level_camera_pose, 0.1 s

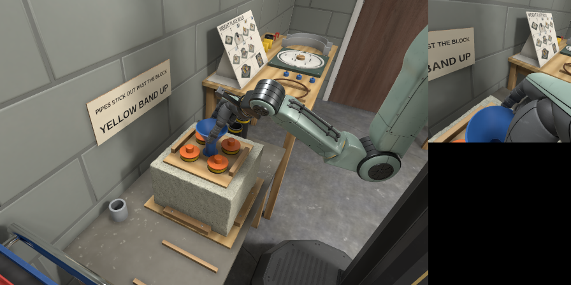R 22 489 696, -49 87 6, 8 -2 100, 67, tips 19 -1 149, 19 115 151, 8 54 76, -13 52 68. Base. Camera 800, 3 62 78, 100 -6 0
R506622424451587506508498600067t500500500i500500500m500500500r500500500 B500500500

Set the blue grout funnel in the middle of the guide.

R506622424451587506508498600070t500497500i500502500
